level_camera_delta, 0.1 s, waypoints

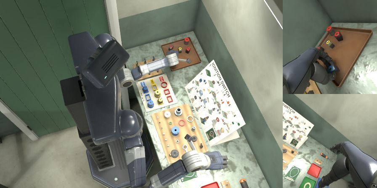R 272 1393 338, 0 100 0, 96 0 29, 96, tips 15 -12 123, 21 106 124, 4 106 125, -13 107 122, -28 104 102. L 180 1801 1108, 0 100 0, -14 0 -99, 19, tips 16 -28 124, 24 -63 125, 6 -62 126, -10 -40 66, -22 -39 60. Base. Camera 1838, -2 90 44, 100 2 0

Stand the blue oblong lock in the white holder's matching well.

R500500500500500500500 L500500500500501500483t499496500i500505500m500505500l500500500 B500500499
